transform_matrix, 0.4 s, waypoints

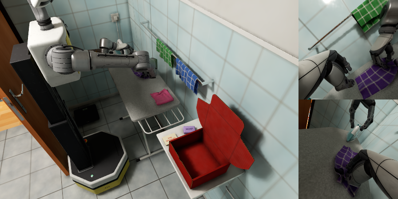R 602 130 34, 0 13 -99, 1 99 13, 0, tips 18 46 131, 24 62 135, 7 64 134, -11 60 131. L 532 280 159, 37 0 -93, -93 0 -37, 27, tips 15 -29 134, 25 -72 135, 7 -72 135, -11 -73 131. Base. Camera 183 -1079 999, 24 67 -70, 92 -39 -6
right matrix: -1.000 0.009 -0.001 0.602 0.008 0.992 0.126 0.130 0.002 0.126 -0.992 0.034; gripper: 0.000; thumb: 0.018 0.046 0.131; index: 0.024 0.062 0.135; middle: 0.007 0.064 0.134; ring: -0.011 0.060 0.131
left matrix: -0.001 -0.929 0.371 0.532 -1.000 0.002 0.004 0.280 -0.005 -0.371 -0.929 0.159; gripper: 0.027; thumb: 0.015 -0.029 0.134; index: 0.025 -0.072 0.135; middle: 0.007 -0.072 0.135; ring: -0.011 -0.073 0.131
base: 0.000 0.000 0.000

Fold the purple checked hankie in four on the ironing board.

right matrix: -1.000 0.007 -0.004 0.602 0.007 0.994 0.112 0.132 0.005 0.112 -0.994 0.033; gripper: 0.001; thumb: 0.018 0.058 0.126; index: 0.023 0.052 0.131; middle: 0.007 0.059 0.133; ring: -0.011 0.059 0.131
left matrix: -0.001 -0.929 0.370 0.532 -1.000 0.002 0.004 0.280 -0.004 -0.370 -0.929 0.159
